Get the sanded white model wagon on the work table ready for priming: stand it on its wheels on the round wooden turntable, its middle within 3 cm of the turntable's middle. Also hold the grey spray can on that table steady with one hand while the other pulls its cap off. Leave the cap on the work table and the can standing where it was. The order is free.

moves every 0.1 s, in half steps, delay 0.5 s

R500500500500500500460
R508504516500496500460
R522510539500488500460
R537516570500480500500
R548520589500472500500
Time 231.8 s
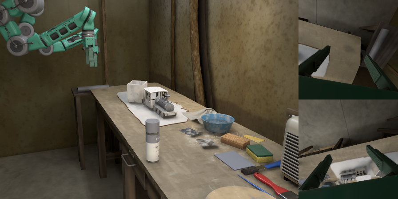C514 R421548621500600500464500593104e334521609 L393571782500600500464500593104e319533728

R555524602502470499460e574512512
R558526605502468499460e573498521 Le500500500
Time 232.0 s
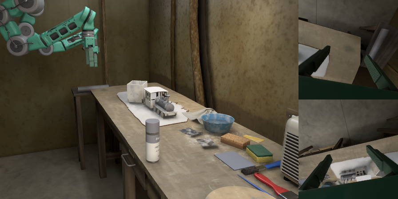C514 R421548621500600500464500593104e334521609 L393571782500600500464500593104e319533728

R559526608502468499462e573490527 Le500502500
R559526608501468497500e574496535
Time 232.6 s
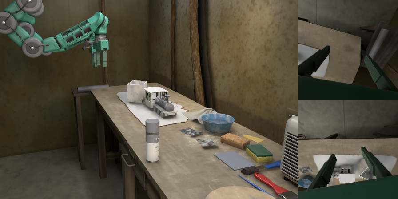C514 R434554645499600499441500581070e350523611 L393571781500600500464500593104e319532728

R559528607501468497500
R559530607501468497500
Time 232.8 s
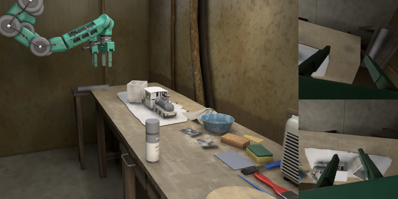C514 R440557656500600499433500574052e357522614 L393571782500600500464500593104e319533728

R558532605502468499500
R557538603502468499500
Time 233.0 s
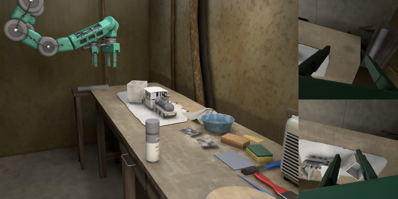C514 R445559666499600499425500566045e365522619 L393571781500600500464500593104e319533728

R555548597502468499500
R551562590503468497500
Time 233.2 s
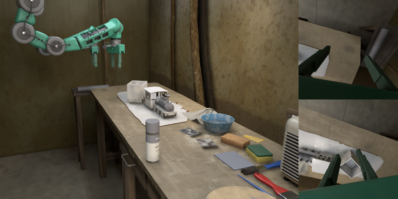C514 R451562676499600499418500558045e373522625 L393571782500600500464500593104e319533728

R538566567504472499500
R522562537502478499500
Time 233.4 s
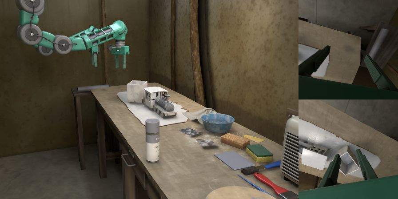C514 R456565687499600499413500548045e380521631 L393571782500600500464500593104e319533728

R509544514502488499500
R503524503501494497500
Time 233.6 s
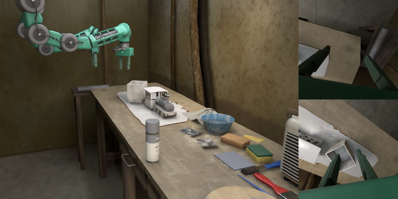C514 R462569697499600499408500539045e387518638 L393571782500600500464500593104e319533728

hold
hold
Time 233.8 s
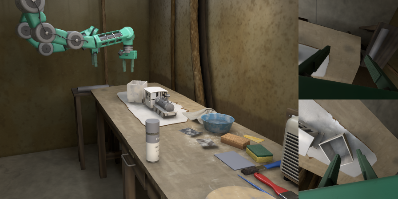C514 R467575705499600499404500529045e393516645 L393571782500600500464500593104e319533728

R500504500
R499524498
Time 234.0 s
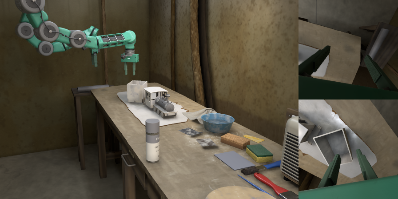C514 R468581708499600499402499522045e396514648 L393571782500600500464500593104e319533728

R499550496500500500491
R496574495
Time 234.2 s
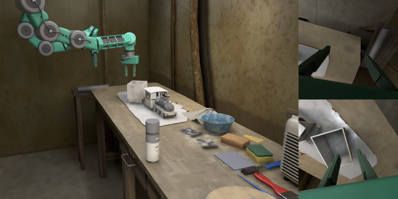C514 R468582709500600500402500521045e396515648 L393571781500600500464500593104e319533728

R497582497502500499460
R497574497502500499460
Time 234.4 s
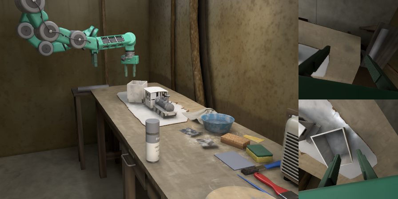C514 R468582709500600500402500521045e396515648 L393571782500600500464500593104e319533728

R499556498502500499461
R500530500
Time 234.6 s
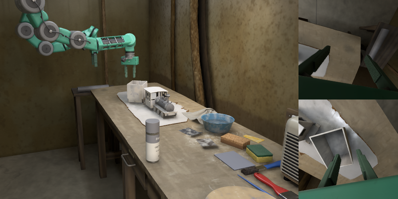C514 R468585709500600500402500521045e396515648 L393571782500600500464500593104e319533729

hold
R500500500
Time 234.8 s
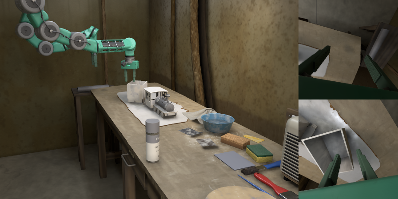C514 R468593708500600500402500520043e396517648 L393571782500600500464500593104e319533729

hold
hold
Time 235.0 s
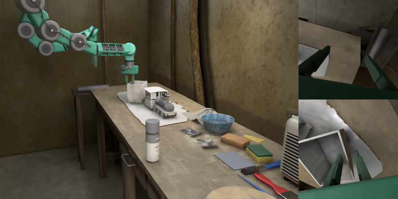C514 R467600708500600500402500521027e396518648 L393571782500600500464500593104e319533728

R500476500
R500448500
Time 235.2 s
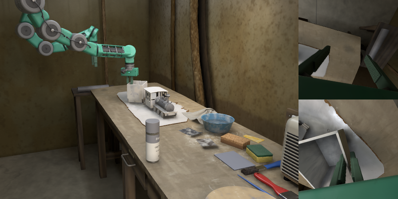C514 R468602708500600501402500521009e397519648 L393571782500600500464500593104e319533728

R503412503
R505390502
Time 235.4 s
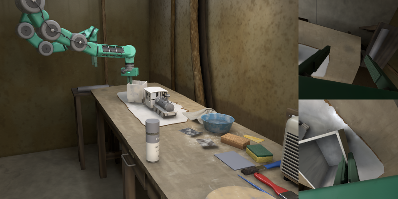C514 R468602708500600501402500520004e396519648 L393571782500600500464500593104e319533728

R505380502
R503380501
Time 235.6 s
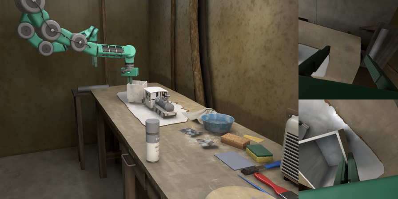C514 R467602708500600501402500520004e396519648 L393571782500600500464500593104e319533729

R504382499
R509382495
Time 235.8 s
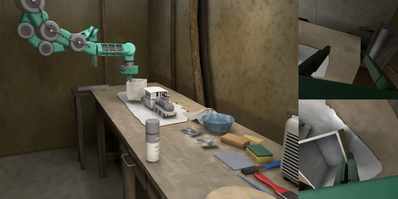C514 R467597708500600501402499521004e396519648 L393571781500600500464500593104e319533729

R528394477
R547412458497500499500e525450493 Le500502500
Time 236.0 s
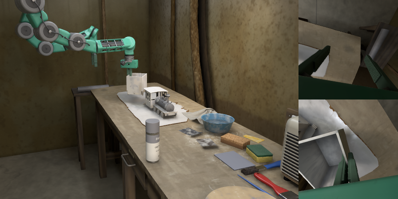C514 R467586708500600501402499521004e395518647 L393571782500600500464500593104e319533729

R567442438
R573468432
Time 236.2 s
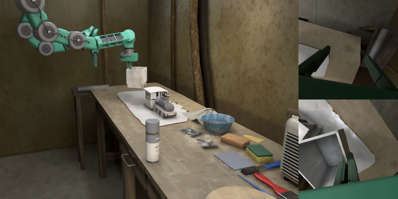C514 R467575708499600501402499521004e395516647 L393571782500600500464500593104e319533729

R563492439
R545496459
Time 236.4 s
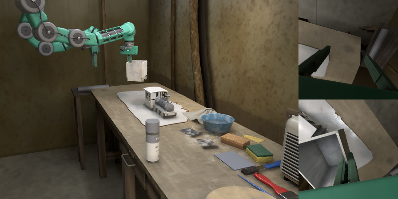C514 R468564707500600501402499521004e395513647 L393571782500600500464500593104e319533729

R525496481
hold
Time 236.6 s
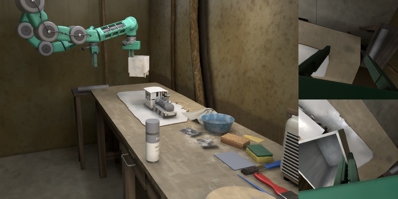C514 R473556702499600500402499521004e398509646 L393571781500600500464500593104e319533729

hold
hold
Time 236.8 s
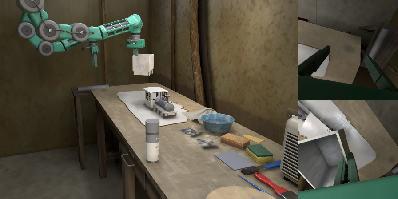C514 R480555695499600500402499521004e401505645 L393571782500600500464500593104e319533729

B500499499
B502495498
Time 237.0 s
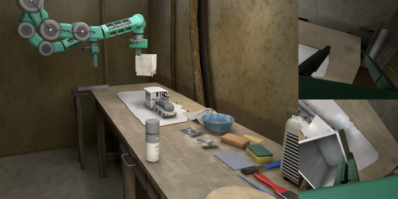C514 R484554692499600500402499521004e404504643 L393571781500600500464500593104e319533729

B504490495
B507484492
R503496497 B509478489
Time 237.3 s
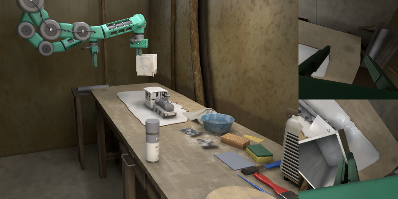C514 R484554691499600500402499521004e405504643 L393571782500600500464500593104e319533729

R501498497499500498500 B510473487
B512467485
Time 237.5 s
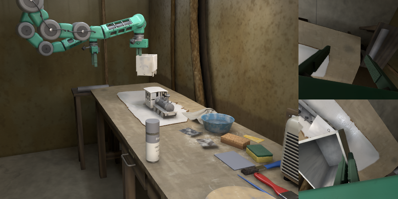C514 R484554691499600500402499521004e405504643 L393571781500600500464500593104e319533728

B514462483
B516457480
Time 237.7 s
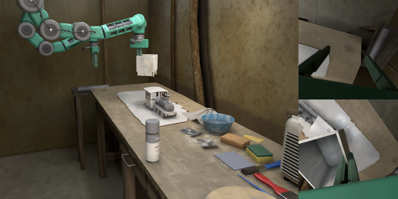C514 R486555689499600500402499521004e406504641 L395571780500600500464500593104e321533727

R506494498 B518453477
B519450475
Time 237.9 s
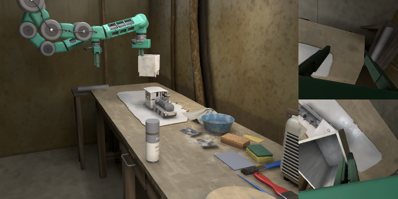C514 R489554684499600500403499523004e408504637 L400571776500600500466500594104e325533724

B521445474
B522441472
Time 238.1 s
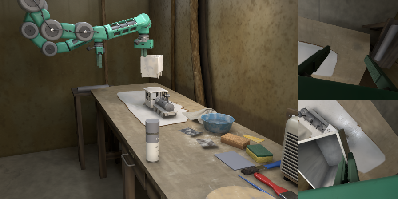C514 R494555675500600500403500525004e412504630 L407571769500600500468500595104e331533719

B523437470
B524435468
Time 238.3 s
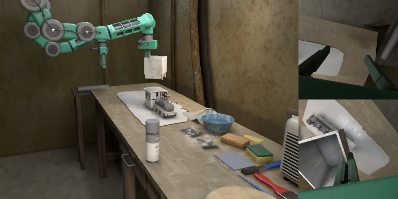C514 R500555664500600500404500527004e417504621 L416571760500600500470500595104e338533712

B525432468
B525430467
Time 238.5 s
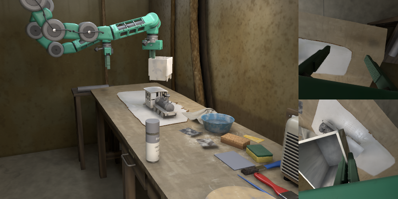C514 R507554650500600500405500531004e423504610 L426571749500600500474500596104e347533704

B526429466
B526428465
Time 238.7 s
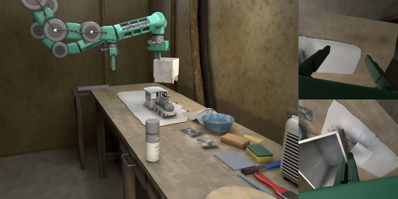C514 R515554633500600500406500534004e429504597 L438571736500600500477500597104e357533694

R501498502499500498500 B527428465
B526427466
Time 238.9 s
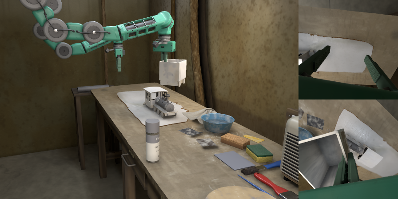C514 R523554614500600500408500539004e435504582 L451571720500600500482500598104e368533682

R500498500 B527427465
B526427465
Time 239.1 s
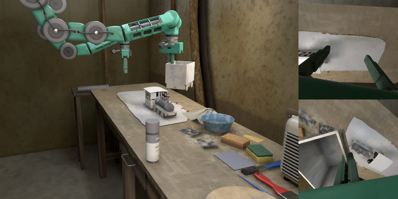C514 R531554594500600500410500543004e441504565 L463571703500600500487500599104e379533669

B526428465
B526429467
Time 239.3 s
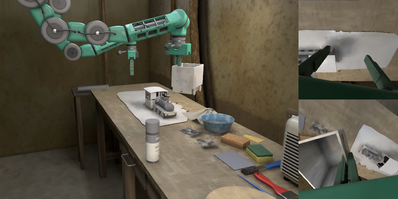C514 R537554572500600500412500547004e447504548 L475571684500600500492500600104e389533654

B525431468
B525433468
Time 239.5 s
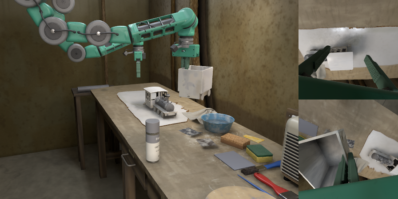C514 R543554550500600500414500552004e451504531 L487571665500600500497500600104e399533640

B524436469
B522440471
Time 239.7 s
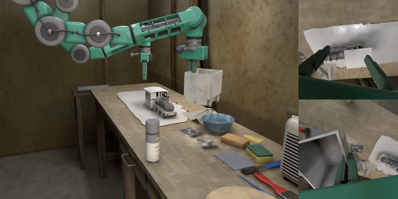C514 R547554527500600500417500556004e455504513 L497571645500600500502500600104e409533624

B521444473
B520447475
